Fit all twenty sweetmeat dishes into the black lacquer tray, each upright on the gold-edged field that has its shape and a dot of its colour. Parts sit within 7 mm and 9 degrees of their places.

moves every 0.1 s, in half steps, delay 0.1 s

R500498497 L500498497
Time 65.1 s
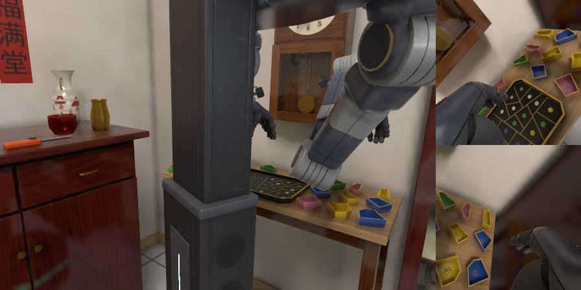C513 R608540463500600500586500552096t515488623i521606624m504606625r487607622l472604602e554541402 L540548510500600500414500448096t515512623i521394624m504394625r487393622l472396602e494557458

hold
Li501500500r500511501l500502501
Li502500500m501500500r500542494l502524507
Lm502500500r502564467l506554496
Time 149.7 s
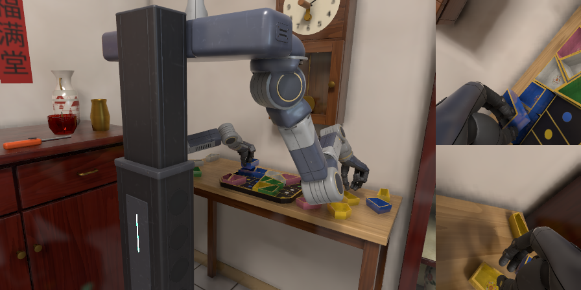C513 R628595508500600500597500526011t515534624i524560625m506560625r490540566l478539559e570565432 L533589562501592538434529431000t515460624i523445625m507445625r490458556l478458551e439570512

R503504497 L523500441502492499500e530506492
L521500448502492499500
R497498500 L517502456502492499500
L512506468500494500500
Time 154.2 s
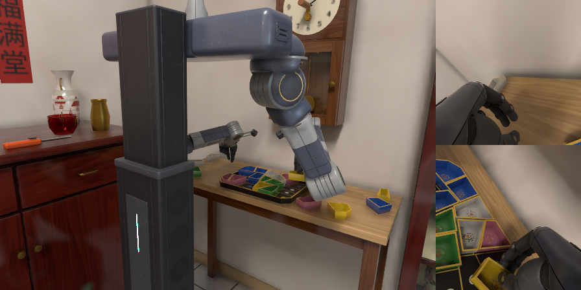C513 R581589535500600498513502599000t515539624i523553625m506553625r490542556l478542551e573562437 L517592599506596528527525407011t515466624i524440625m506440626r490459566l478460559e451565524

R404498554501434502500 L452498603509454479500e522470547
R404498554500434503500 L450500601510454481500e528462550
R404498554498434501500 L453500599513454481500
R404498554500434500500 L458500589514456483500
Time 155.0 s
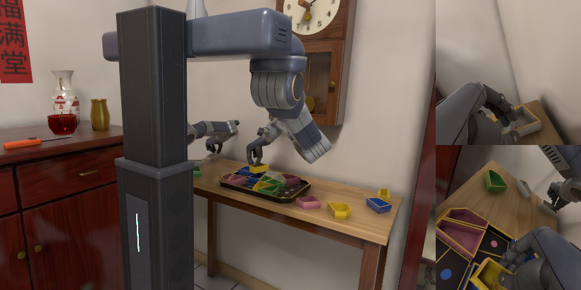C513 R540589560502600497423503563000t515539624i523553625m506553625r490542556l478542551e571544471 L498594641508588547583520448012t515466624i524440625m506440626r490459566l478460559e465549543

R468508515501472502500 L499502498503498500500
R487504503501486502500
hold
R502498496
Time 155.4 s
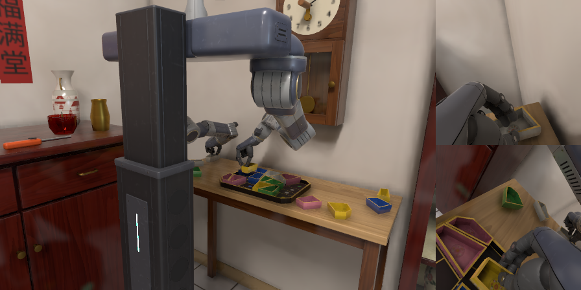C513 R531591565502600499410503543000t515539624i523553625m506553625r490542556l478542551e564538481 L497596643507587549586520453012t515466624i524440625m506440626r490459566l478460559e468547544

hold
hold
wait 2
R502498496 L497496497
hold
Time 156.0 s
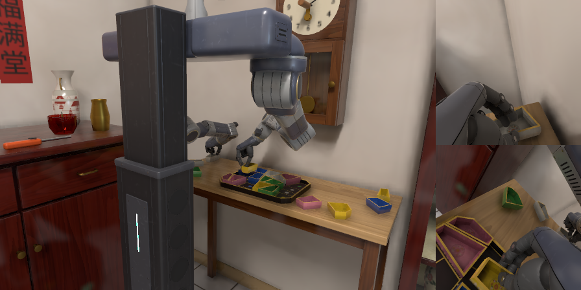C513 R531591564502600499410502543000t515539624i523553625m506553625r490542556l478542551e564538480 L497596643507587549586520452012t515466624i524440625m506440626r490459566l478460559e468547544

hold
hold
R497506497495496504500 L499502496
R495514497494492508500 L499506496
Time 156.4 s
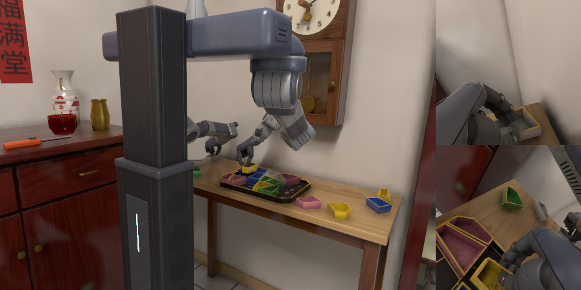C513 R532591564502600498410502543000t515539624i523553625m506553625r490542556l478542551e564538480 L497596643507587549586520452012t515466624i524440625m506440626r490459566l478460559e467547544

R495516497497494505500 L500512497
R497520497 L500516497
R502522496 L499518496
R503526495 L500518494
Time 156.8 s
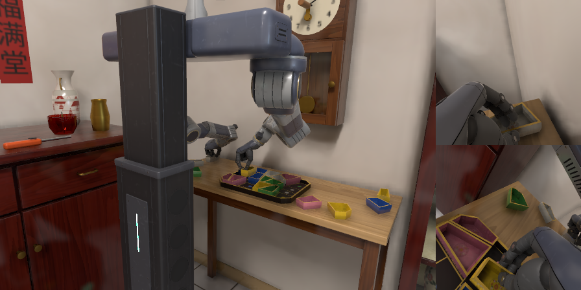C513 R531596564498600496408500540000t515539624i523553625m506553625r490542556l478542551e560536483 L497600643507587549586520453012t515466624i524440625m506440626r490459566l478460559e468547544

R503526495500498500500 L500514497
R503522495t501511497i499495499m500495498r500501500 L500510497t500497501i500504500m500505500
R502510496t500504499i500498499m500498499 Lt500496501i500505500m500506500
Rt500499500i500501500m500501500r500499500 Lt500495500i500505500
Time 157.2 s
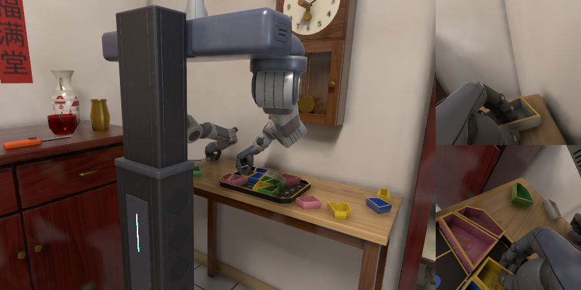C513 R531601564498600495408500539000t515539624i524554626m506553625r490543556l478542551e558536484 L497603643507587549586520453009t515465625i524441626m506441626r490459566l478460559e470546544

Rt500498500i500502500m500502500r500499500 Lt500494500i500506500m500506500
Rt500497500i500503500m500504500 Lt500494500i500506500m500506500
Rt500496500i500504500m500505500 Lt501496498i500501499m500503498
Ri500505500m500505500r500500503l500498504 Lt501490496i499503498m500504497r500500498l501500499
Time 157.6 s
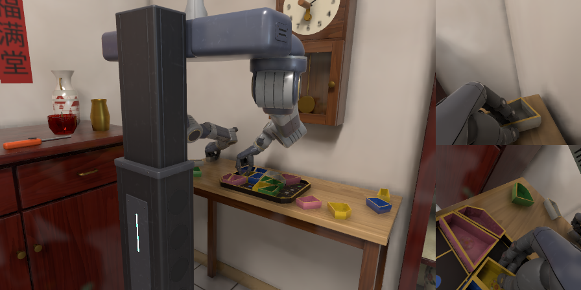C513 R531601564498600496408500539005t515536625i524556626m506556625r490542556l478542551e558536484 L497603643507587550586520453001t515462626i524446626m506446627r490459566l478460559e470546544

Rr500499504l500499503 Lt502485493i498505496m499506495r500500497l501500497
Rr500499507l501498506 Li498506497
Rl500500503 Lm499508497r500500497
R499496496r500499504l500500503 L499496496r500500497l501500498
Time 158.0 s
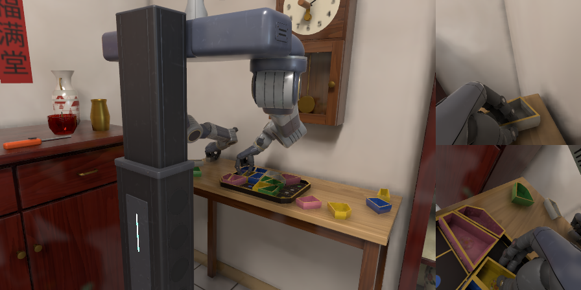C513 R531601564498600496408500539012t515533625i524560626m506560625r490541562l478540556e558536484 L497603643507587549586520452000t515460624i523446625m506445625r490460563l479460557e470546544

R499490496r500500502l500500502 L499486496l501499498
R500480497r500500502 L497472497i499506498r500500497l500499498
R500470497r500500502l501499502 L497458497t502488496i499505498m500505497l500500498
R502468493500502500500 L500448494t501490498i499505499m500504498r500499497l500500498
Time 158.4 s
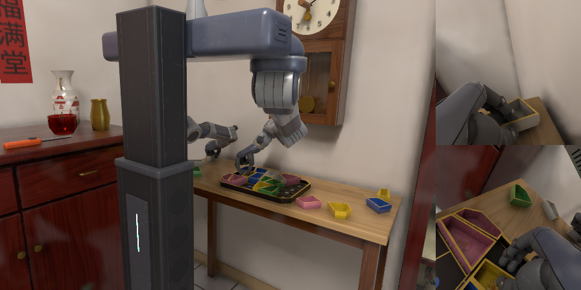C513 R531598564498600496408500539012t515533625i524561626m506560625r490540565l478540558e558536484 L497600643507587549586520452000t515461624i523446625m506446625r490460560l479460554e469547544

R514472485501512502500e536512477 L510452484500508500500t501489496i499506498m500505497l500499498
R530478477501526502500 L519462467500518500500t501488496m499506497r500499497l500499498
R549484462503542503500 L532474446500530500500t501486495i499507497m499507497e454542468
R567490449504554505500 L545480427500540500500r499499498l500499499e452546457
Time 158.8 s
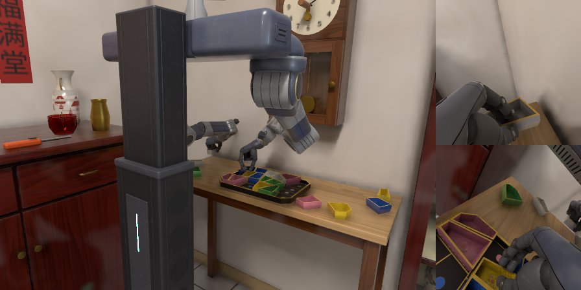C513 R536593561497600497414499551012t515533625i524561626m506560625r490540566l479539559e566540478 L500591638512587548581520444000t515461624i524446625m506446625r490459557l478459552e463551541

R582494439505562503500 L556490412502544499500e458548446
R590494433505564503500 L564494402503546500500r499498499e466546442
R593496433505566503500 L565498398501548502500e471540443
R594498434504566502500 L565498401500548500500
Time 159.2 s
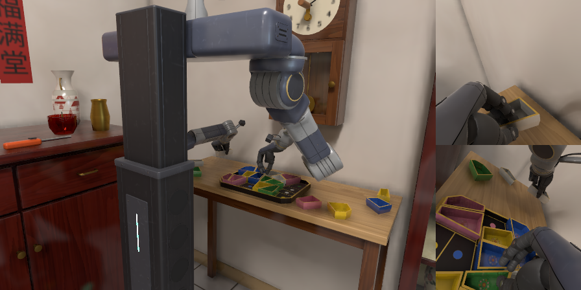C513 R555592548494600503448495585012t515533625i524561626m506560625r490540566l479539559e576554453 L513590618527587542557521421000t515461624i524446625m506446626r490457556l478458551e453562530

R595498433506564500500 L565498401500546497500
R594500432506564500500 L565498401502546499500
R594500432504566499500 L565498401500548500500e486518456
R595498433503566497500 L565498401500548500500e488512465
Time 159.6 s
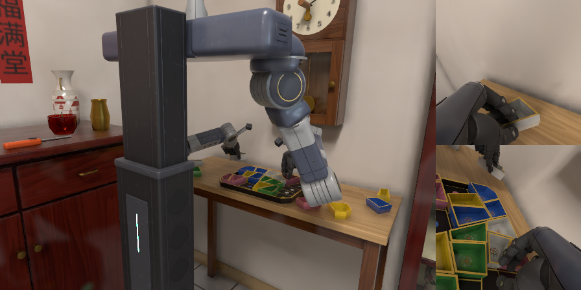C513 R576592534496599510495490599012t515533625i524561626m506560625r490540566l479539559e569565432 L529589596540587530525521406000t515461624i524446625m506446626r489457556l478458551e449569516

R594500434505566496500 L566498403500548500500e491510468
R594500434505566496500 L566500403500548500500e495508476
R594500434502566496500 L565500401500546500500e497504484
R594500434502566496500 L566498403499546498500e498502494
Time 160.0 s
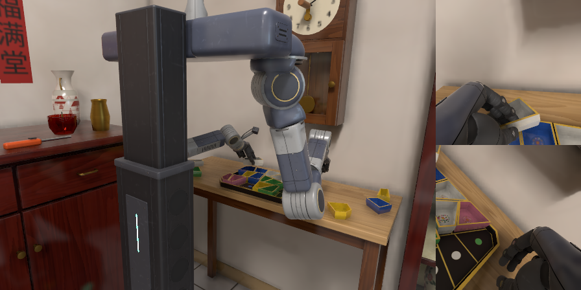C513 R597592519504599514544486588012t515533625i524561626m506560625r490540566l479539559e555572423 L544589573548587513490521403000t515461624i524446625m506446626r489457556l478458551e447572509

R594502434503566495500 L566498403499548498500e501498507
R592502436502566493500 L566500403500548500500e503494521
R594500437500566494500 L566498403502548499500e509488535
R592500439500564494500 L566498403500546500500e517484547
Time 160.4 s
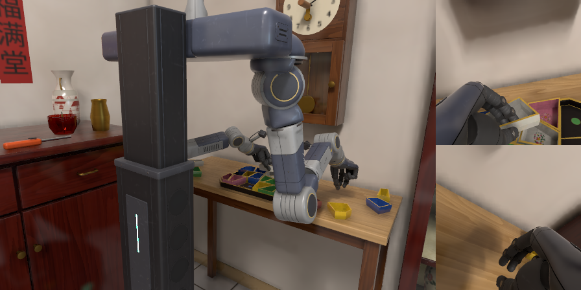C513 R618592505514598512581482555012t515533625i524561626m506560625r490540566l479539559e550573421 L559589551549587496456521413000t515460624i524446625m506446626r489457556l478458551e447571510

R583504444500562494500 L560500414499544498500e520480554
R570508453500558494500 L552502426499542498500
R551514467499544496500 L535508449500532500500
R530520479499530496500 L521510469500520500500
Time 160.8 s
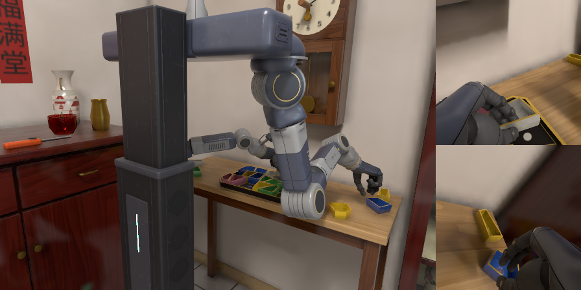C513 R636593493521598504597478514012t515533625i524561626m506560625r490540566l479539559e555572424 L572590532545587480430521432000t515460624i524446625m506446626r489457556l478458551e451567521

R512514490 L508506485499510498500
R503502497499504498500
hold
hold
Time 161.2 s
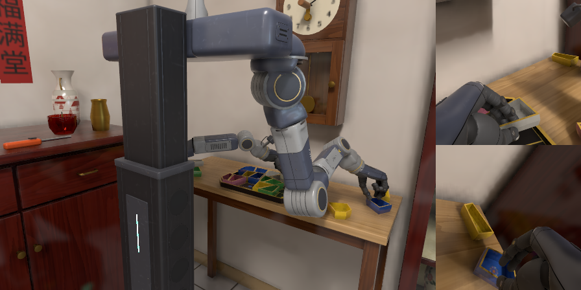C513 R639596491523597501597477505012t515533625i524561626m506560625r490540566l479539559e557571425 L573592529544587476425520437000t515460624i524446625m506446626r489457556l478458551e453565524

R497500500
hold
R496500501 L498498501
R494500502 L498500501
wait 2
